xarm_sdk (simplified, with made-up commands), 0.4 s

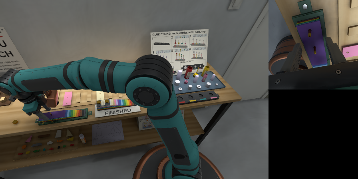R 442 640 831, -1 -18 -98, 100 -8 0, 51. Camera -89 344 1448, 67 -21 -71, -27 -96 2
arm.set_servo_cartesian([442.2, 640.3, 831.3, 180.0, 10.3, 85.5])
arm.set_gripper_position(396)

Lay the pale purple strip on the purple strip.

arm.set_servo_cartesian([454.0, 562.4, 864.3, 179.9, 8.4, 100.4])
arm.set_gripper_position(419)
